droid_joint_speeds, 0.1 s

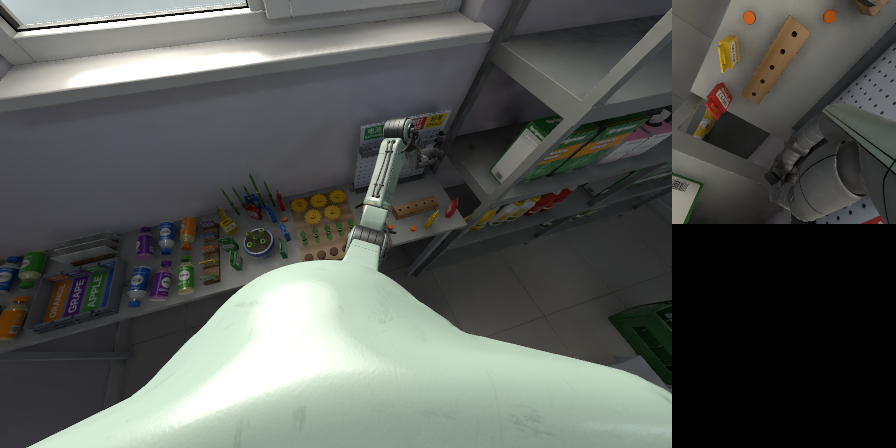R joints 26 38 80 -28 -82 -124, 665 -465 1097, 18 -97 -16, 21 20 -96, 0, tips 20 49 148, 30 66 150, 9 66 150, -13 52 67. Torso joints 716. Base. Camera 96 -10 1679, 50 -7 -87, -14 -99 0

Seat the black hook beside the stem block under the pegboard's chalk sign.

[0.01, 0.24, -0.55, -0.22, 0.38, -0.92, 0.99, 0.000, 0.000, 0.000, 0.000, 0.000, 0.000, 0.000, 0.000, 0.000, 0.000, 0.000, 0.000, 0.000, 0.000, 0.000, 0.00]
